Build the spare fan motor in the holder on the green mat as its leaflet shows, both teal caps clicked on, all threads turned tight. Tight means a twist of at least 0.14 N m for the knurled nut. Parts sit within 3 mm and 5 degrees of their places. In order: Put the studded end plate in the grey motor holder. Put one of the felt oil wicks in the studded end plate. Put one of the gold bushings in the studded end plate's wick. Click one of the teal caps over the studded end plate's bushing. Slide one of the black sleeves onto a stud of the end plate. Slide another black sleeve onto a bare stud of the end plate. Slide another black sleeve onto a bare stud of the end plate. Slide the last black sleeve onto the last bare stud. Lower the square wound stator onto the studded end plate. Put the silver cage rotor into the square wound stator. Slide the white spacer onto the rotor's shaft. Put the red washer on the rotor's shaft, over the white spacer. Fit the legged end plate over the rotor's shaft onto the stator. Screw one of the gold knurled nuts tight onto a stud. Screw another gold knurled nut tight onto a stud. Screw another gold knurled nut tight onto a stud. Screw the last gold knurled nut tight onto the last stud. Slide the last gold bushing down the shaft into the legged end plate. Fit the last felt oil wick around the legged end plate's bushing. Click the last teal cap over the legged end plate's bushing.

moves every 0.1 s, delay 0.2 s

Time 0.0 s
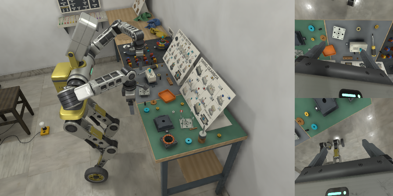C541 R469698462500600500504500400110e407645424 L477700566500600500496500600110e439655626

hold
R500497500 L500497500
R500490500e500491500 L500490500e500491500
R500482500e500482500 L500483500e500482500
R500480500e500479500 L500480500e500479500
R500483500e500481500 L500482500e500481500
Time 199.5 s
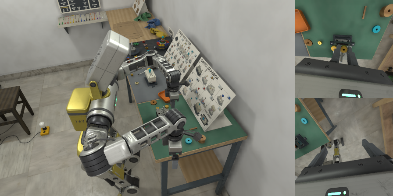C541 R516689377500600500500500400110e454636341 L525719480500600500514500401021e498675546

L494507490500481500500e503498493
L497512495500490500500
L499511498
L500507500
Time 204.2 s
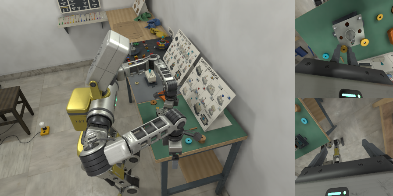C541 R516689377500600500500500400110e454635341 L521729474500600501543500590021e500680542

L499500501501523501500
L499500501501508500500
hold
hold
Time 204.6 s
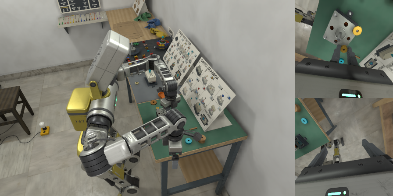C541 R516689377500600500500500400110e454635341 L521729474500600501585500553021e500680542

L499501501500499500510
L499501501500499500508
hold
L500500500
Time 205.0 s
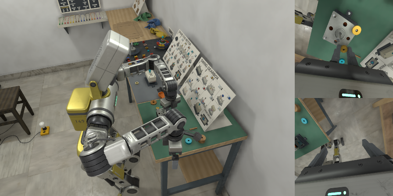C541 R516689377500600500500500400110e454635341 L521729474500600501585500552022e500680542

L500500500500491500500
L500500500500474500500e500496501
L500500500500459500500
L501499500500450500500
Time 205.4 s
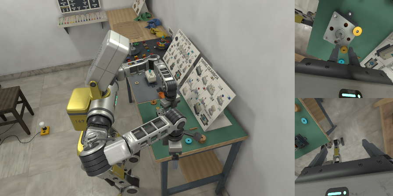C541 R516689377500600500500500400110e454635341 L521729474500600501582500557029e500680542

L501499500500447499500
L500500500501446499500
L500500500500445500500
L500500500500445500500
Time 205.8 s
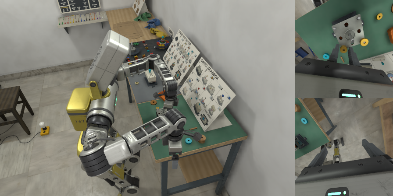C541 R516689377500600500500500400110e454635341 L521729474500600501525499597029e500679542

L500500500500445499500
L500500500500445499500
L500500500500445500500e501498500
L500500500500445500500
